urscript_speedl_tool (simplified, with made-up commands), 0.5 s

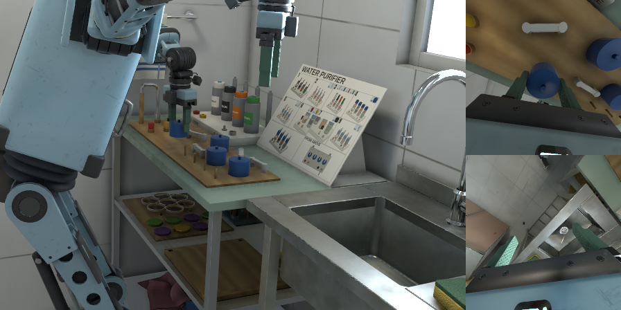R 81 190 1193, -1 100 0, 19 0 98, 110. L -138 474 1884, 1 100 0, 67 0 -74, 58. Base. Camera 543, 2 28 96, 100 -6 0

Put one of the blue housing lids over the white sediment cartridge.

right: speedl(in_tool([0.000, 0.000, 0.000, 0.00, 0.00, 0.00]), a=5)
right: rq_move(0)
left: speedl(in_tool([0.168, -0.099, -0.134, 0.00, 0.00, -1.21]), a=5)
left: rq_move(144)
set_base([0.000, 0.000, 0.000])
